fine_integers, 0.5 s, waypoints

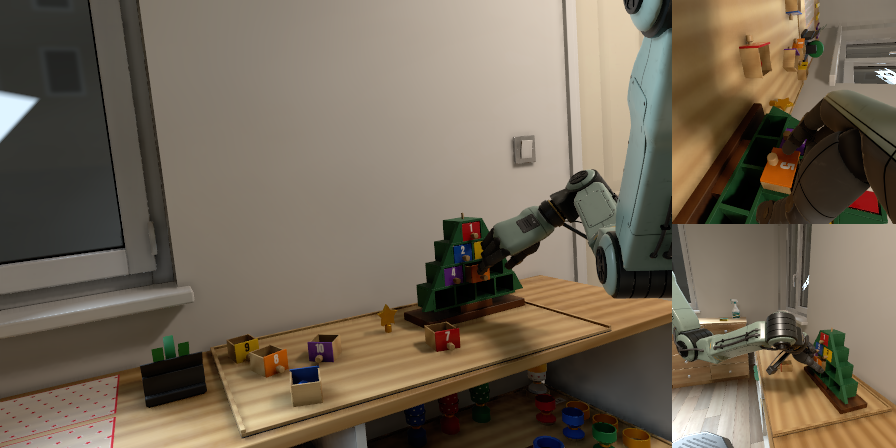R 179 -630 138, 37 -64 -68, 87 50 0, 41, tips 20 15 149, 20 97 150, 8 52 90, -13 48 79. Base. Camera 372 508 391, 16 -98 -10, -98 -15 -10
17865,-62984,13808,11851,20543,-5204,4106,1963,1459,14875,1982,9740,15008,830,5211,8957,-1337,4825,7946,0,0,0

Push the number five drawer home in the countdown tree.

18332,-65248,13787,11865,20449,-5324,4092,1964,1474,14877,1979,9723,15007,831,5212,8969,-1333,4804,7932,3,0,1
